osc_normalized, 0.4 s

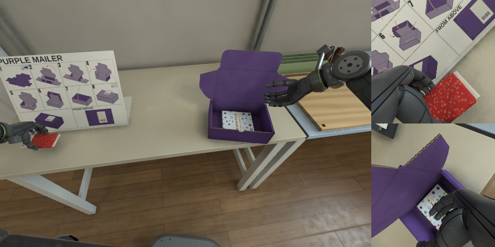R 588 -231 1026, 15 95 -26, 25 -29 -92, 45, tips 13 11 105, 18 68 106, 4 68 105, -10 69 102, -24 71 92. L 414 583 872, 0 1 -100, -99 -14 0, 55, tips 13 -5 104, 18 -72 105, 3 -72 105, -10 -72 102, -23 -68 91. Base. Head 5 50. Camera 129 8 1380, 63 6 -77, 10 -100 0

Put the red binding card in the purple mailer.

[0.001, 0.000, 0.000, 0.000, 0.000, 0.000, -0.13, 0.000, 0.000, 0.000, 0.000, 0.000, 0.000, 0.000, 0.000, 0.000, 0.000, 0.000, 0.000, 0.000, 0.000, 0.000, -0.001, -0.004, 0.006, 0.000, 0.000, 0.000, 0.00, 0.000, 0.000, 0.000, 0.001, 0.006, 0.000, -0.005, 0.006, 0.000, 0.000, 0.000, 0.000, 0.000, 0.000, 0.000, 0.000, 0.000, 0.000, 0.000, 0.000]
